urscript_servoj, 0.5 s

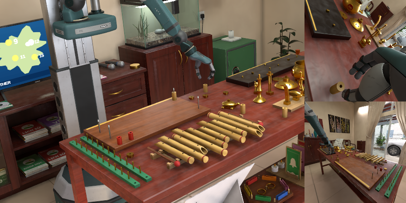R joints -38 73 74 -4 0, 578 428 864, 0 -1 -100, 78 62 -1, 34, tips 15 22 124, 24 71 126, 6 71 125. Torso joints 801. Base. Camera 2215 -872 1551, -80 48 -36, 54 84 -10
servoj([-0.6675, 1.2658, 1.2991, -0.0627, -0.0032])
rq_move(166)
set_thumb([0.015, 0.022, 0.124])
set_index([0.024, 0.071, 0.126])
set_middle([0.006, 0.071, 0.125])
set_torso([0.801])
set_base([0.000, 0.000, 0.0000])

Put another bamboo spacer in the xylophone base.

servoj([-0.6717, 1.3156, 1.2628, -0.0840, 0.0018])
set_thumb([0.015, 0.023, 0.124])
set_index([0.023, 0.071, 0.125])
